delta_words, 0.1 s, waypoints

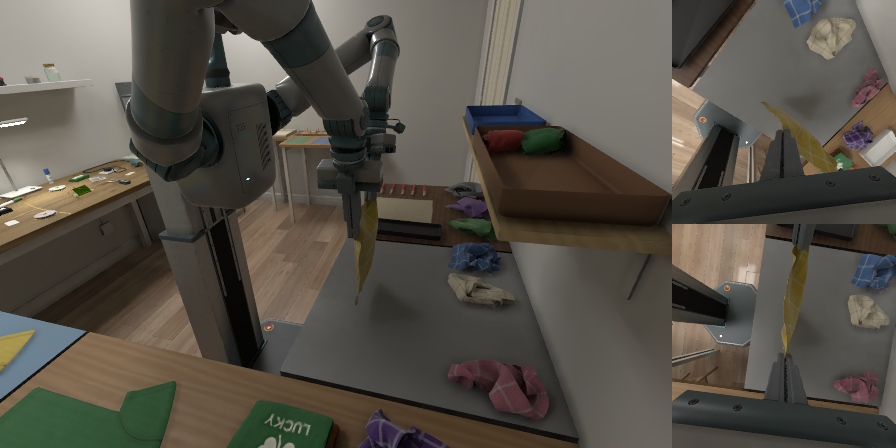R 22 352 642, 3 99 13, 96 0 -28, 2. L 81 352 845, -9 94 -33, 57 -22 -79, 2. Camera 1377, -2 46 89, 100 5 0

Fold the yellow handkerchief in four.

R right 20 down 30 near 10 tipaway 0 close 2 L right 20 down 30 near 10 tipaway 0 open 1
